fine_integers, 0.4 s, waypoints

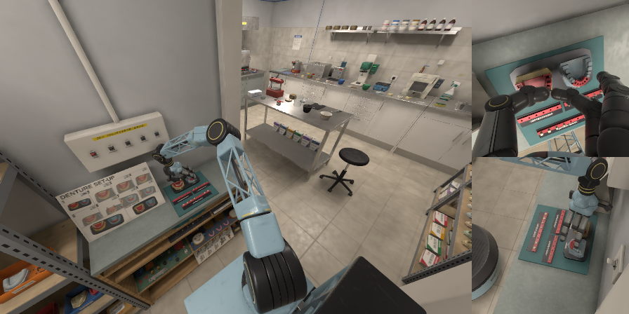R 866 44 75, 4 -20 -98, -25 -95 19, 2, tips 0 -14 158, 30 95 176, 0 11 160, -30 95 176. Camera 10 155 915, 63 -44 -64, -57 -82 0
86633,4355,7529,29204,-3627,932,162,0,-1395,15807,3034,9469,17645,0,1097,15982,-3035,9496,17630

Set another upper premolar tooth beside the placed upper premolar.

86747,4373,6236,29205,-3634,934,0,0,-1002,15522,3034,9459,17653,0,557,15705,-3034,9575,17578
